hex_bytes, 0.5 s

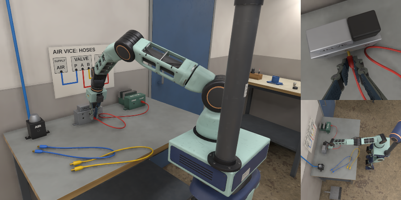R -320 486 1126, -22 94 25, 74 -1 67, 15. Base. Camera 540, 0 32 95, 100 -1 0

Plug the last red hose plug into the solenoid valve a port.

7EF7FB7EC80D7F4801FFF800800800
